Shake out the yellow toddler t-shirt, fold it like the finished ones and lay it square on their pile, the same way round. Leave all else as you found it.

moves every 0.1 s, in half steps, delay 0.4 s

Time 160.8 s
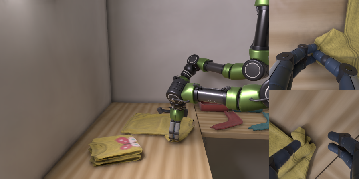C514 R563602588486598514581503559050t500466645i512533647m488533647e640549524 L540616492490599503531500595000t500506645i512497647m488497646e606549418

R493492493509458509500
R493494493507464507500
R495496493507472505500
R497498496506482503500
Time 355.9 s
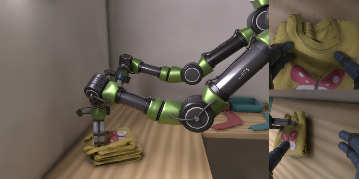C514 R472579522465580451478544587089t500446646i512552647m488553647e571554541 L462605471496600499488501599075t500546646i512455647m488455646e549568432

L506502485t500513499i500487499m500487499
L506502483m500489499
L508500483502498500500i500498500m500490499
L508500485i500503500
L508500485t500495501i500505501m500503500
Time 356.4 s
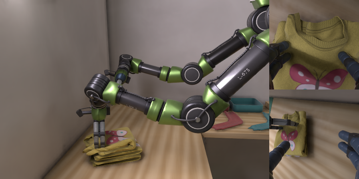C514 R472579522465580451478544587089t500446646i512552647m488553647e571554541 L463606469496600499487501599094t500557645i512444646m488448647e549568431

Lt500484501i500510501m500513501
Lt500475501i500515501m500520501
Lt500477499i500515500m500519500
Lt500485499
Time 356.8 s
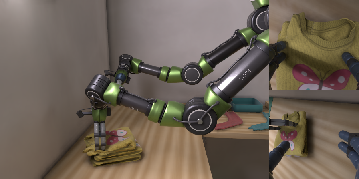C514 R472579522465580451478544587089t500446646i512552647m488553647e571554541 L464606467496600499486500599102t500561645i512443646m488440646e550569430

Lt500491499i500510499m500512499
Lt500494499i500508499m500510499
hold
Lt500497500i500504500
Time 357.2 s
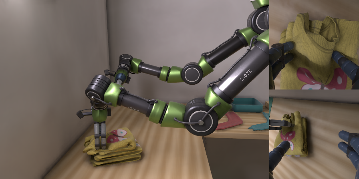C514 R472579522465580451478544587089t500446646i512552647m488553647e571554541 L464605466496600500486500599064t500539646i512458647m488457647e551570430

Lm500504500
hold
Lt500499500
Lt500502501i500498501m500500501
